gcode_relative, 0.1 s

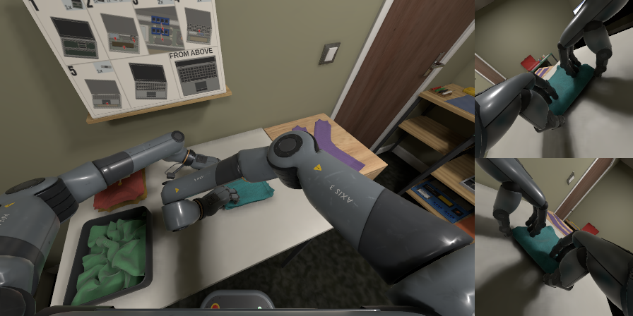R 447 47 28, 22 -26 -94, 61 -72 34, 36, tips 17 20 124, 26 73 125, 6 73 125, -15 73 121. L 551 83 26, -2 -34 -94, 7 94 -34, 36, tips 17 -21 124, 26 -73 125, 6 -73 125, -15 -74 121. Base. Head 0 49. Camera 128 0 640, 66 0 -75, 0 -100 0

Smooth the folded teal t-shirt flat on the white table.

T1 G91 G1 X0.2 Y-1.2 Z-0.9 A0.0 B0.0 C0.0 S36.2
T2 G91 G1 X0.0 Y-0.7 Z-0.9 A0.0 B0.0 C0.0 S35.9
